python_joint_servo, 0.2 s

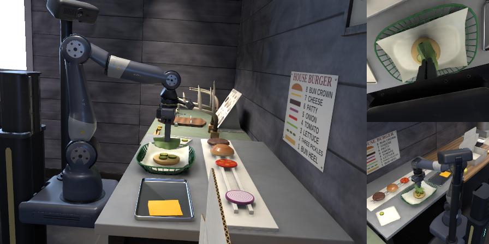R joints -11 2 98 -1 80 11, 364 58 100, 0 -1 -100, 0 -100 1, 3. Torso joints 349. Base. Camera 444 -1068 391, -2 98 -19, 100 3 6
arm.servo_j([-0.194, 0.036, 1.702, -0.012, 1.403, 0.198])
arm.gripper.move(0.003)
torso.move(0.349)
base.move(0.000, 0.000, 0.000)

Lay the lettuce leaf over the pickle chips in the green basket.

arm.servo_j([-0.212, 0.045, 1.716, -0.005, 1.380, 0.215])
arm.gripper.move(0.001)
